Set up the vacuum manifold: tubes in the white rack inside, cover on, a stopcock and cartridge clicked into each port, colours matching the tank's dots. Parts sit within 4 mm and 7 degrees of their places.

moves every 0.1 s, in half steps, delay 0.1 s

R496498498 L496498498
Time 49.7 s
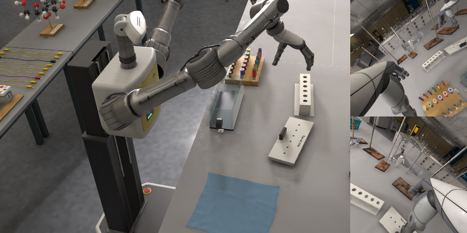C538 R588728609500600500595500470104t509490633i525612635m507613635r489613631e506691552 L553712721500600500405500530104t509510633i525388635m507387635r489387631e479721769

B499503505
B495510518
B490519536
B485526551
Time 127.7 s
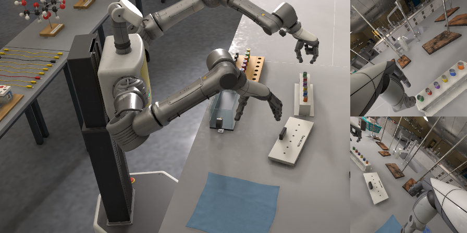C538 R545725531500600500600500502104t509490633i525612635m507613635r489613631e445710506 L618764669500600500404500528015t515471634i516427635m507453578r489456571e521703728

L497498503m500500502
Lm500500502
B499494495
B497483487
B494471478
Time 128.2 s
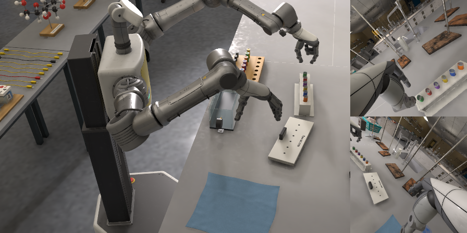C538 R544724530500600499600500501104t509490633i525612635m507613635r489613631e442710503 L618764666500600499404500529015t515471634i516427635m507453580r489456571e522703723

B491460470
B489452464
B488446459
B488443456
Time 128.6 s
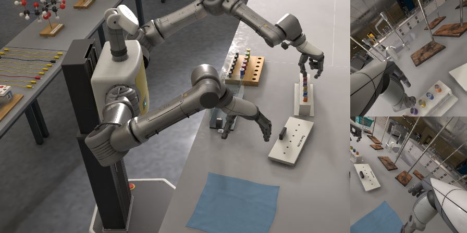C538 R527725499500600500600500491104t509490633i525612635m507613635r489613631e422710481 L614764628500600500407500538015t515471634i516427635m507453580r489456571e524702693

B487442455
B488444457
B489449461
B490456466
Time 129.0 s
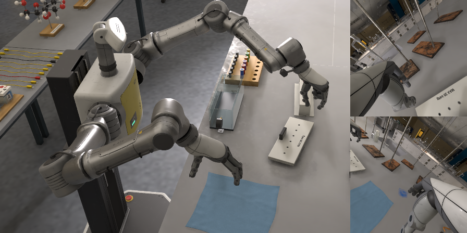C538 R501725461500600500598500479104t509490633i525612635m507613635r489613631e395710458 L604764578500600500413500549015t515471634i516427635m507453580r489456571e523702655

B492466473
B495477482
B498489492
hold
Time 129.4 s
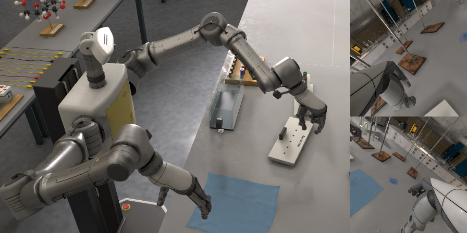C538 R484725442500600500596500472104t509490633i525612635m507613635r489613631e382710448 L595764552500600500417500555015t515471634i516427635m507453580r489456571e520703638

hold
hold
hold
hold
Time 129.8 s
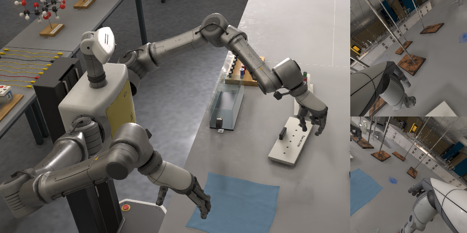C538 R485724444500600500596500472104t509490633i525612635m507613635r489613631e382710448 L596764553500600500417500555015t515471634i516427635m507453580r489456571e520703638

hold
hold
hold
hold
